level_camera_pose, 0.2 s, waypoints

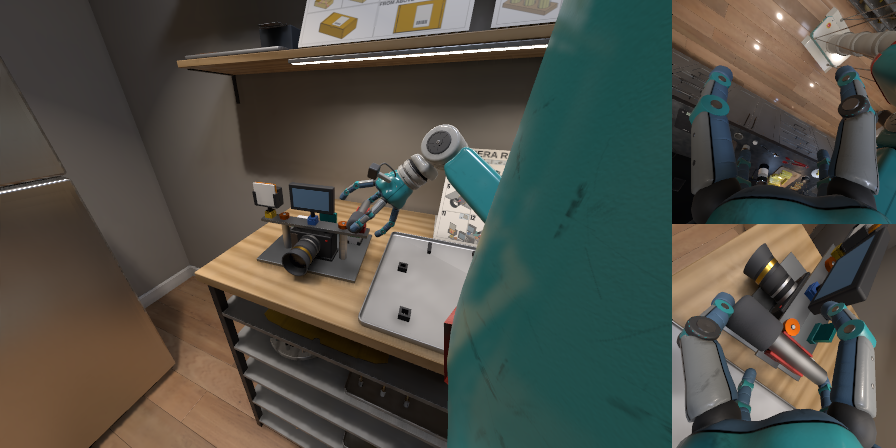R 61 227 477, -66 72 22, 31 0 95, 126, tips 0 -70 122, 58 0 125, 0 71 122, -61 0 125. L -447 -240 -296, 0 100 0, 57 0 82, 126, tips 0 73 123, 73 0 123, 0 -73 123, -73 0 123. Base. Head -55 28. Camera 387, 0 47 88, 100 0 0
R515557369434572522531500595126t500500500i500500500m500500500r500500500 L388440176500600500557500582126t500500500i500500500m500500500r500500500 B500500500 E500500

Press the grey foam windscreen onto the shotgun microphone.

R515557369434572522532500595111t500512501i507500497m500494502r496500498
